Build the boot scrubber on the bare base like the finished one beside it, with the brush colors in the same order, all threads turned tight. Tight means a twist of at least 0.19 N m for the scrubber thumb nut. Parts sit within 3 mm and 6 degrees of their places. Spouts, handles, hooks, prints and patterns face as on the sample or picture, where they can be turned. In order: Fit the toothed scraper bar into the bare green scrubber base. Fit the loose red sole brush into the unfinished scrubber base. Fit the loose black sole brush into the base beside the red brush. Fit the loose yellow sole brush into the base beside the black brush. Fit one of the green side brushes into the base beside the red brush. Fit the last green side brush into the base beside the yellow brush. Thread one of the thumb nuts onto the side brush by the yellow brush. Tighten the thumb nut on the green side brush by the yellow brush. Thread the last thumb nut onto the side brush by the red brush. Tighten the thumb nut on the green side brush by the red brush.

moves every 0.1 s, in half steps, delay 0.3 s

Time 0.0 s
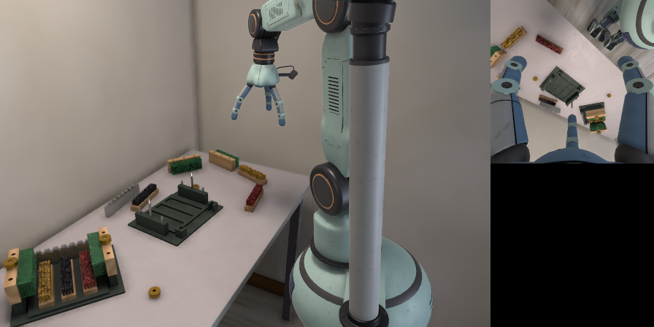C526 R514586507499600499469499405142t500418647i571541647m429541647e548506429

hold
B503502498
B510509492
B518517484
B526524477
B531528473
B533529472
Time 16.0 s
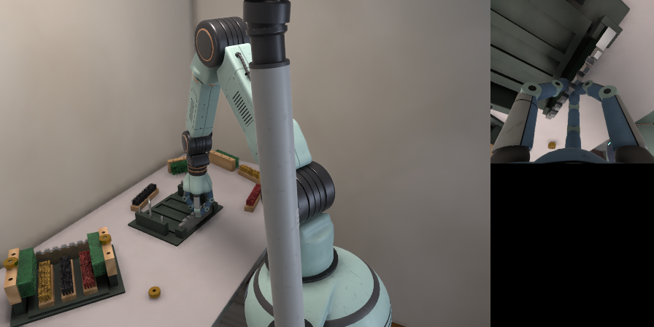C526 R465668499498600500588502452006t500485645i505507642m494507642e489529463

Rt500490501i512504503m489504503
Rt500494501i512503503m489503503
Ri508502503
Ri505501502m495501502
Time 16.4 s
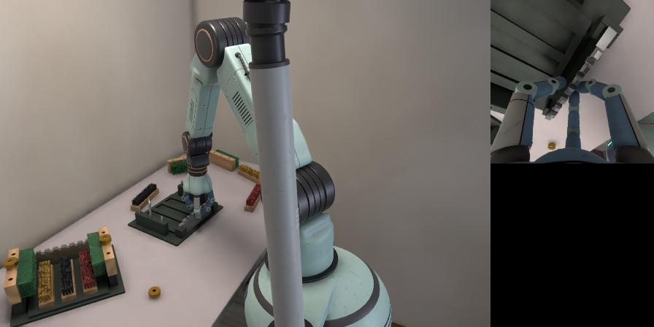C526 R465668499498600500587502452019t500478645i511510643m488510643e489529463

Rm497501501
hold
Ri501500500
Ri501500500
R500492500t500489500i511506500m490506500
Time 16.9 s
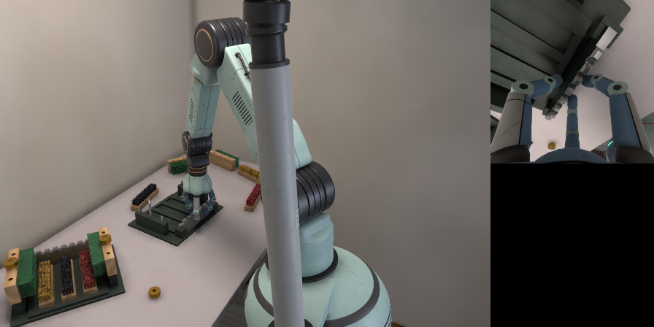C526 R465668499498600500588502452035t500474646i521513646m478513646e489529463

R500480500
R502466499
R502454499
R505452504500492500500
R511464510499474498500
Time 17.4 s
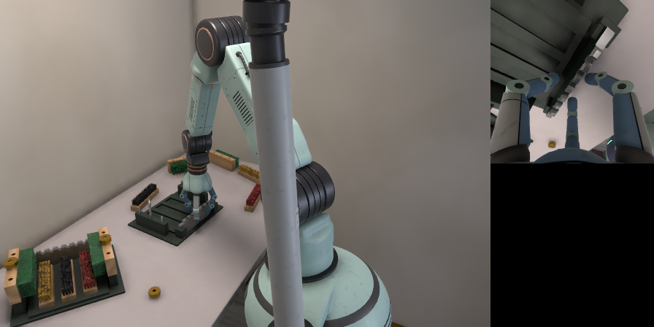C526 R465665499498600500588502452054t500464646i530518647m470518647e491527461

R519480517499456498500
R528488523502442499500
R531490526502436499500
R534492526500432500500
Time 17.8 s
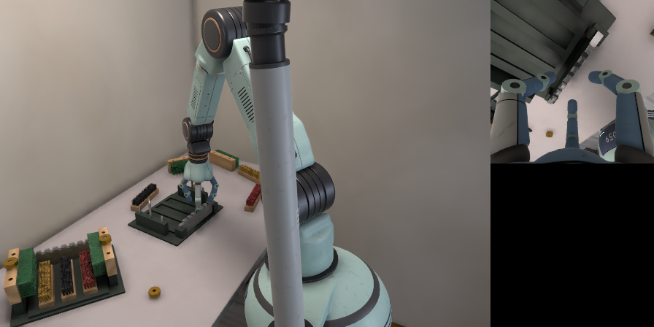C526 R466657500498600500591502460058t500463646i532519646m468519647e494523458

R532496527500430500500
R531498526502432499500
R532498527502432499500
R532498527502430499500
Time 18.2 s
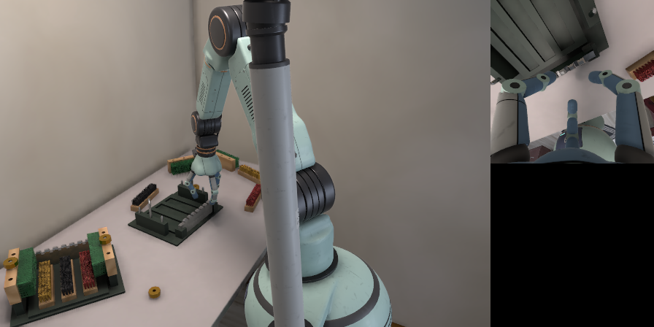C526 R473655505498600500600502506058t500463646i532519646m468519647e498522459

R532498527502430499500
R531500526502432499500
R531500526502432499500
R532500527499432498500
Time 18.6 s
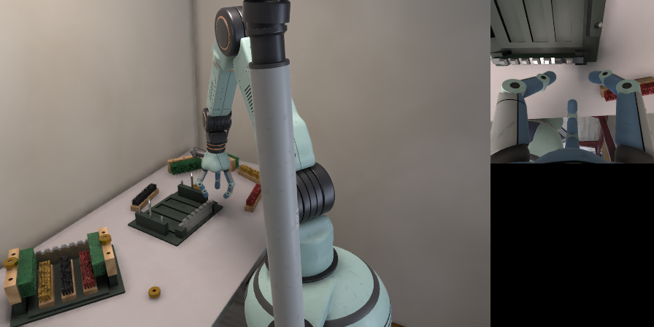C526 R480654511498600500584502555058t500463646i532519646m468519647e501523462

R532502527499430498500
R531502526502432499500
R534502526502430499500
R533502525502430499500
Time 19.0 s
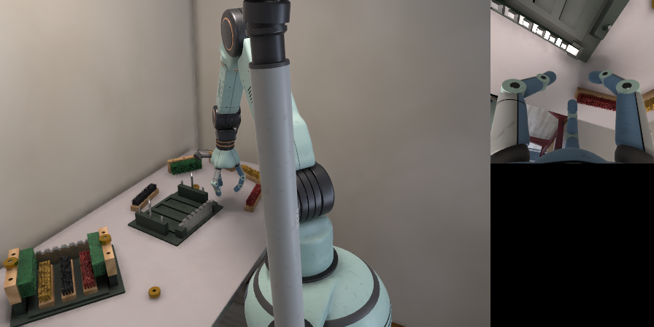C526 R487654517499600500545501589058t500463646i532519646m468519647e503523465

R532504527500430500500
R532504527500432500500
R531506526501432497500
R531506526501432497500
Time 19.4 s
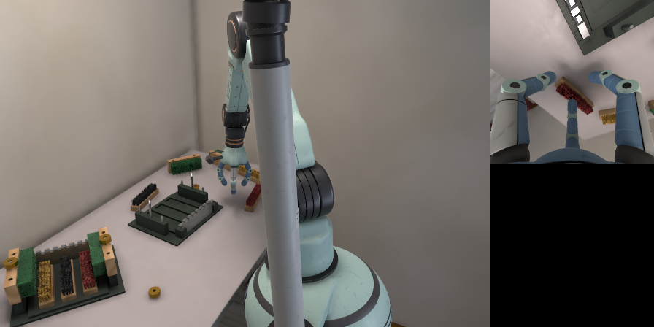C526 R494655523499600500494500600058t500463646i532519646m468519647e506525468

R530508527500432500500
R532508527500432500500
R532510527502432499500
R530514524502434499500
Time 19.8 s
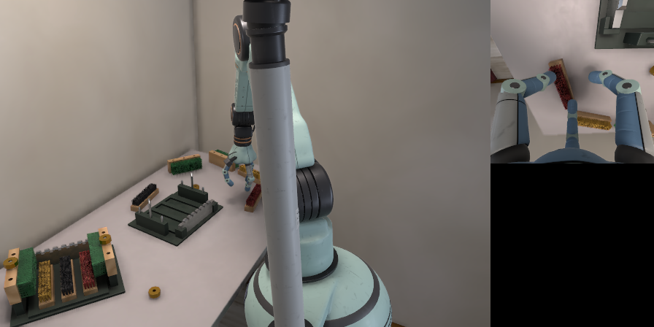C526 R501656529500600500445500584058t500463646i532519646m468519647e509527473

R525516520500446500500
R517518513499464498500
R508512507501480497500
R502506503502492499500
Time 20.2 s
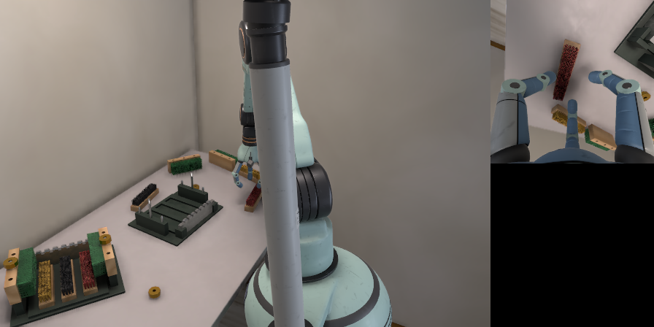C526 R507658535499600500412499547058t500463646i532519646m468519647e512530477

hold
hold
hold
hold
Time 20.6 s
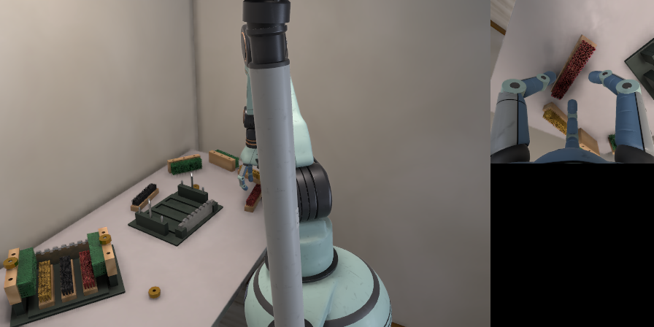C526 R510661537500600500404500529058t500463646i532519646m468519647e513532480

R500508500
R502520499
R502532499
R500540500
R498534501
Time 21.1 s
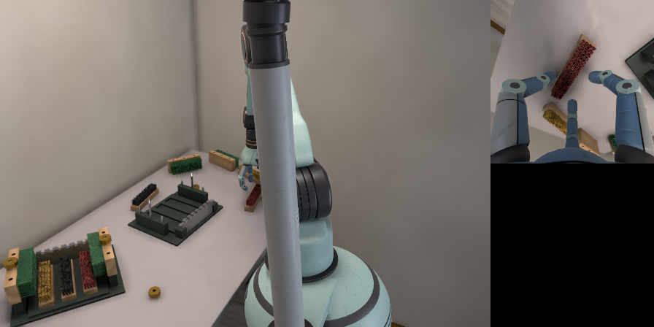C526 R510662537500600500405500530058t500463646i532519646m468519647e513533481

R499522498
R499510498
R500502500
hold
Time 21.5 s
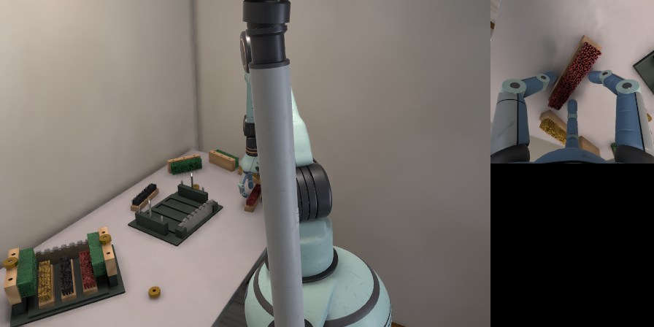C526 R510670537500600500405500530058t500463646i532519646m468519647e512537485

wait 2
Rt500508502i494497502m506496502
Rt500511501
Rt500514499i494497502m506496502
Rt500516497i492495500m508495500
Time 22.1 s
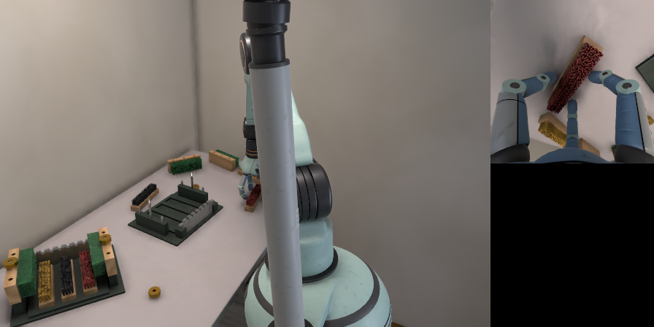C526 R510670537500600500405500530058t500463646i532519646m468519647e512537485

Rt500515496i491495499m509495499
Rt500513498i491494499m510494499
R500502500t500512498i491491498m510493498
Rt500513498m509492497
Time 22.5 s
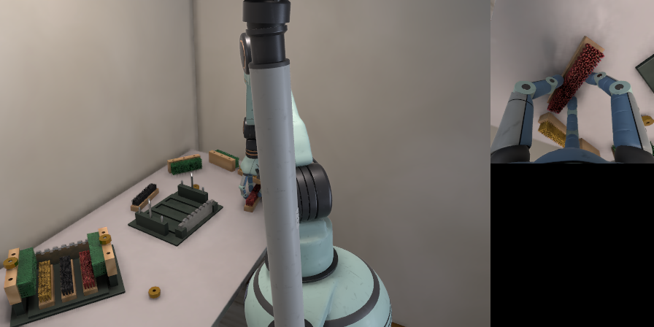C526 R510670537500600500405500530038t500478647i525516649m475516649e512537485

Rt500515496i492491497m508492497
Ri493492497
Rm507492497
hold
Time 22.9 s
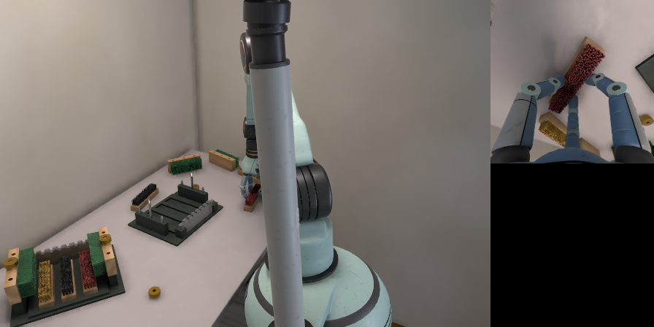C526 R510670537500600500405500530036t500479649i524516650m476516650e512537485

R498502501
R497490499
R496474498
R490446494500496500500
R481422491500488500500
R461412481500480500500
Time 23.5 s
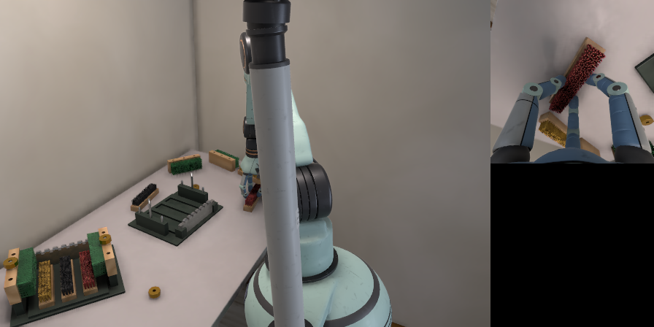C526 R510668537500600500405500530036t500480650i525517650m476517650e512535483

R445412474498472501500
R431422469498464501500
R421436463500460500500
R413448458499456498500
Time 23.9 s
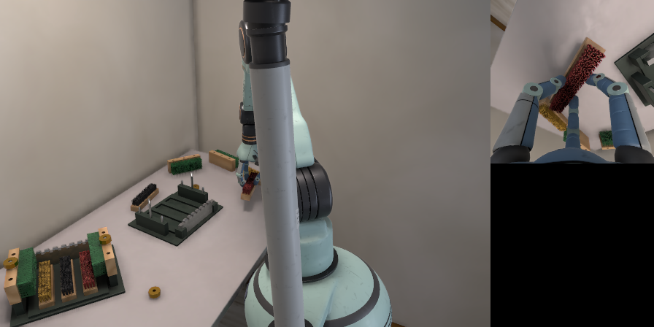C526 R505654534500600501402500522036t500480650i525517650m476517650e511528474

R409456458499452498500
R406468458498450501500
R402478455498448501500
R402488455500450500500
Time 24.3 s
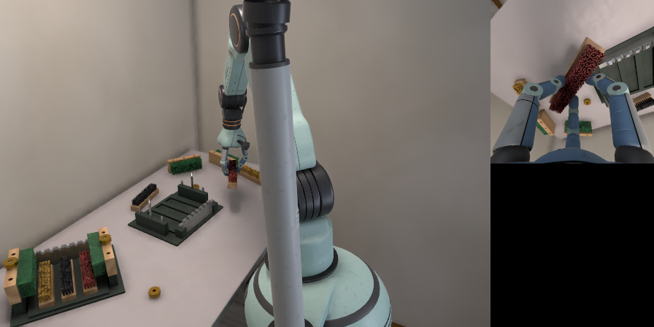C526 R488639526501600501400501492036t500480650i525517650m476517650e506520462

R400496452498450501500
R401508454498448501500
R403520457498450501500
R406534458498452501500
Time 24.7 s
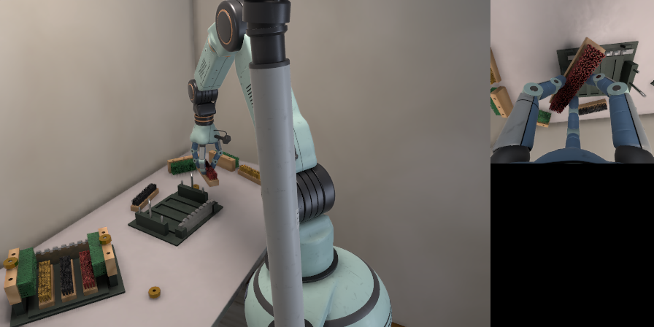C526 R467634516501600501411501455036t500480650i525517650m476517650e500519455

R414548460500456500500
R433562469501466502500
R453570479499476503500
R475556489499486503500
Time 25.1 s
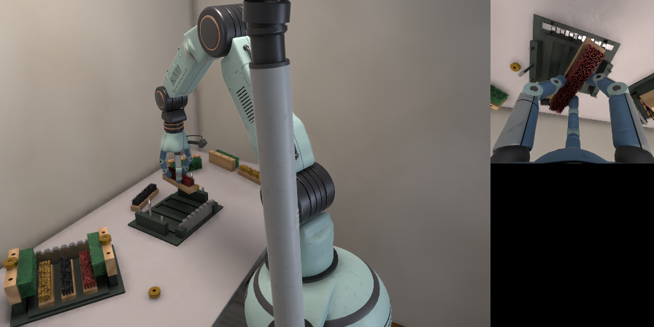C526 R446638506501600500434501425036t500480650i525517650m476517650e491523454

R491536496
R499518498
hold
hold
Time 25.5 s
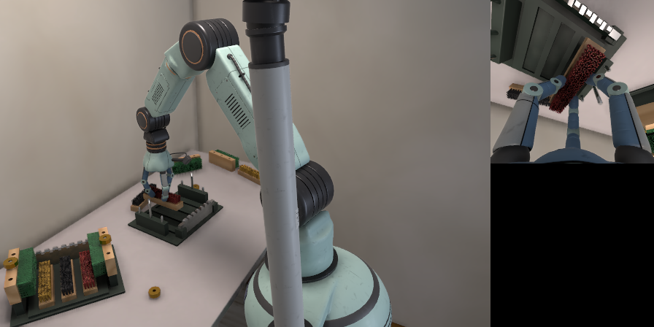C526 R435652501501600500450501413036t500480650i525517650m476517650e482530457

hold
hold
R500510500502500499500
R500526500503500498500
R500542500
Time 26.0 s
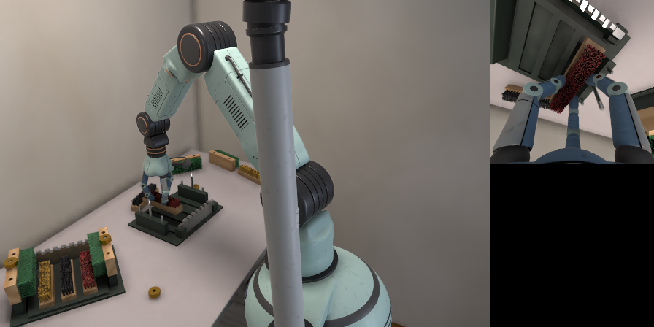C526 R435654501500600500450500413036t500480650i525517650m476517650e481531458

R500552500
R500544500
R500530500
R500518500
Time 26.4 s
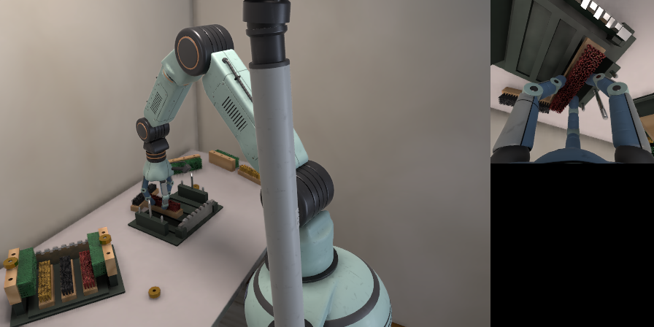C526 R435659501501600502450502413036t500480650i525517650m476517650e479533459

R500516500
hold
R500502500
hold
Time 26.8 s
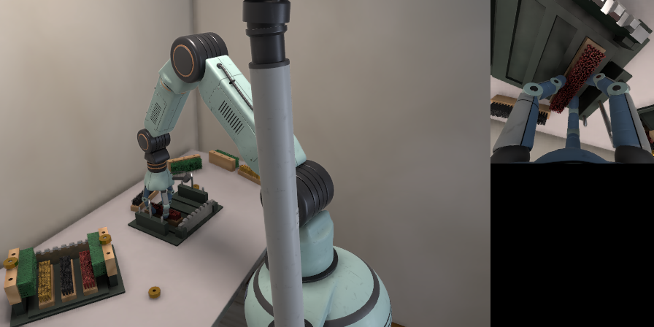C526 R435667501501600502450502413036t500480650i525517650m476517650e476538462

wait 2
Rt500491498i509505500m491505500
Rt500493498
Rt500492498i510505500m490506500
Rt500494499i506503499m494503499
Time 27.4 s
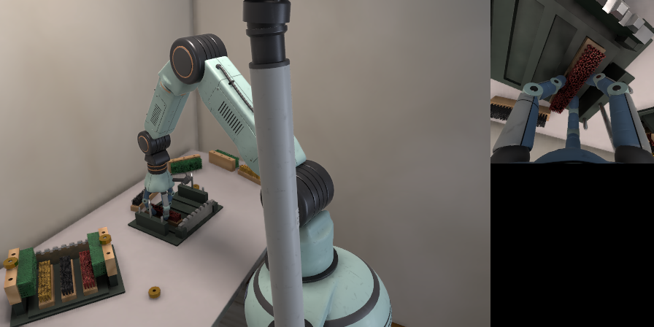C526 R435668501501600502450502413036t500481650i525517650m476517650e476538462

Rt500501500i502499498m498499498
Rt500504500i500498498m499498498
Rt500505500i499498498m500498498
Rt500503499
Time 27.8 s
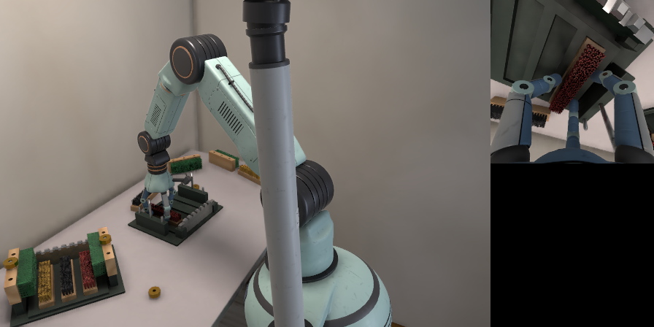C526 R435668501501600502450502413057t500472647i534522650m467523650e475538462

hold
Ri501500499
Rt500501500
hold
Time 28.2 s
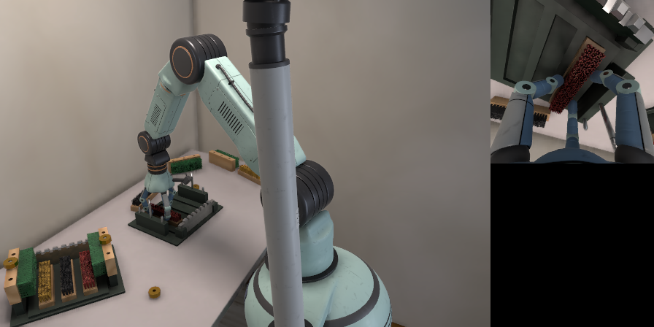C526 R435668501501600502450502413052t500477647i534520647m466520647e475538462

R500498500t500486500i498499500m502498499
R500488500
R500474500m501499500
R500448500502502499500
R499426503502504499500
R493410511500514500500
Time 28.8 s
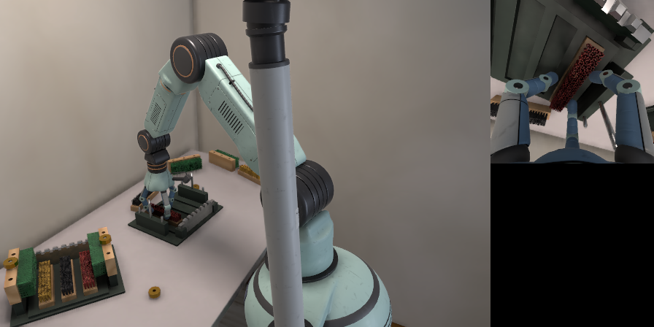C526 R435666501501600502450502413057t500465647i533519647m468519646e476538461

R484408523498526501500
R471426538498544501500
R460446551500558500500
R456478556500564500500
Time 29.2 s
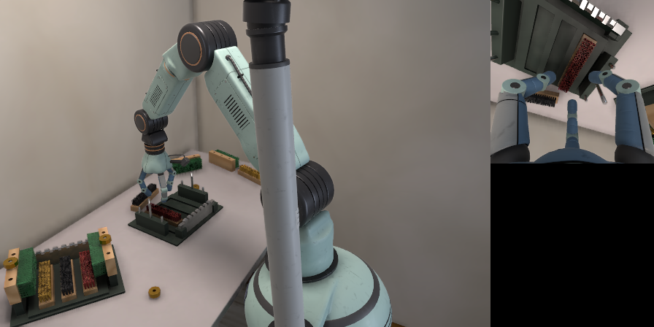C526 R434649503501600503444503417058t500463647i532519647m468519647e481530457

R455500558499566503500
R455518558500566504500
R457530557501566502500
R457544557501566502500
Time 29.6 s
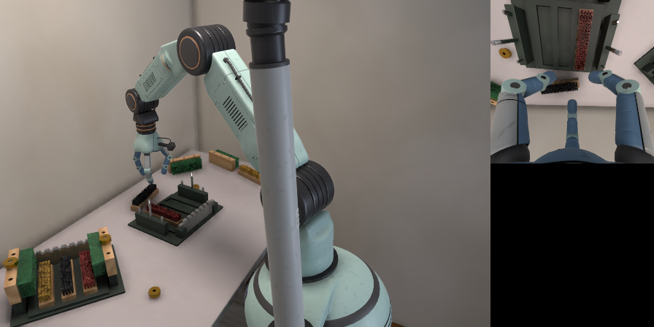C526 R425640513502600501414502449058t500463647i532519647m468519647e480533460

R456554556502564503500
R462562550499558503500
R469564541499548503500
R480550525501530502500
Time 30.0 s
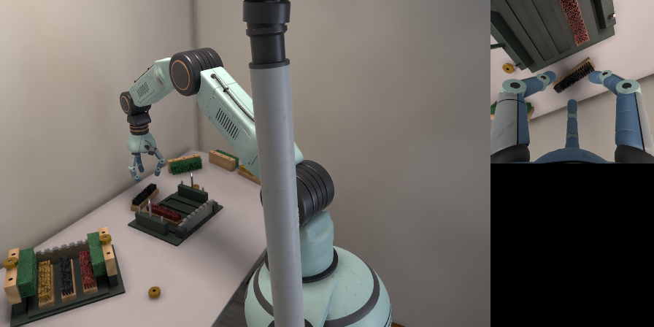C526 R416648526501600500400501497058t500463647i532519647m468519647e473547469

R493534511503514501500
R498514504
hold
R499500498
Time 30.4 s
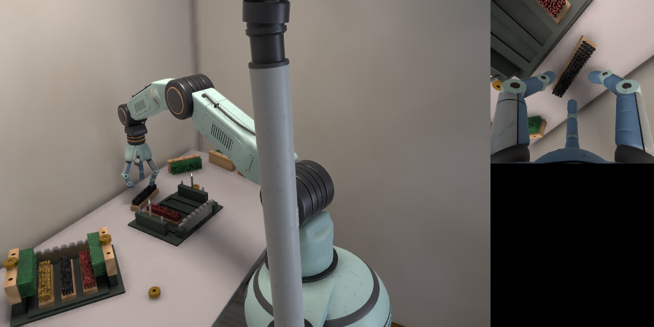C526 R410660533501600500404501527058t500463647i532519647m468519647e467565477

hold
R500500500
hold
hold
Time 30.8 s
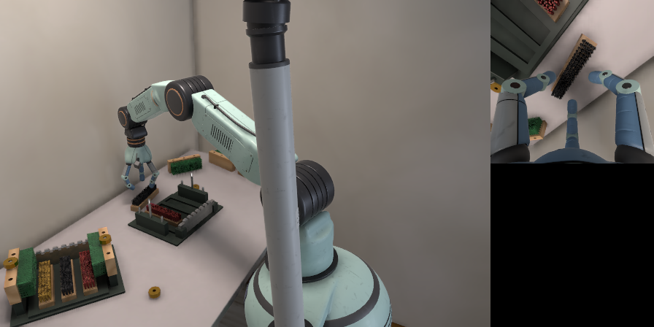C526 R410661533500600500404500527058t500463647i532519647m468519647e467565477

hold
R500508500
R499520498
R499534498
R499540498
R500534500
R500522500
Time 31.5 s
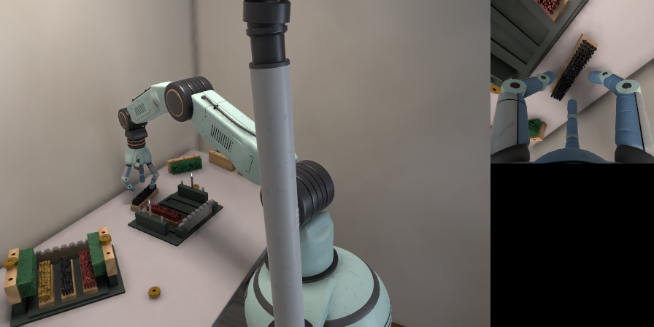C526 R410663533500600500404500527058t500463647i532519647m468519647e467566477

hold
R500504500
hold
hold
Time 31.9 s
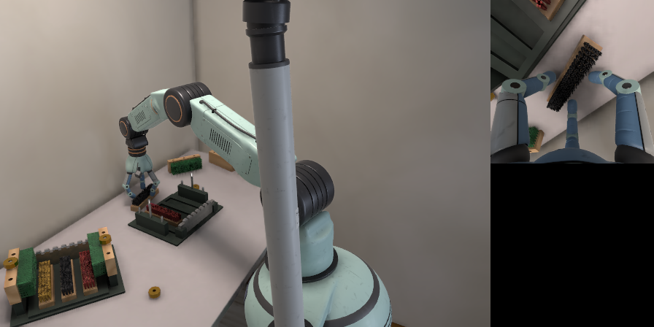C526 R410670533500600500404500527058t500463647i532519647m468519647e466570478

hold
Rt500509502i494496502m506497502
Rt500512501
Rt500514499i494496502m507496501
Rt500517497i492495500m508495500
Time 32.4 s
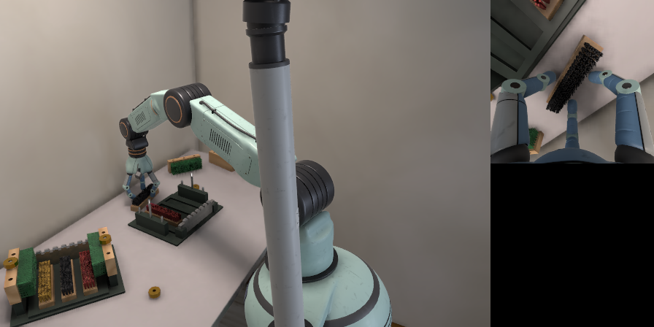C526 R410671533500600500404500527058t500463647i532519647m468519647e466570478

Rt500516496i491495499m509494499
Rt500514497i490494499m509494499
Rt500515496i491492498m509491498
Rt500516495
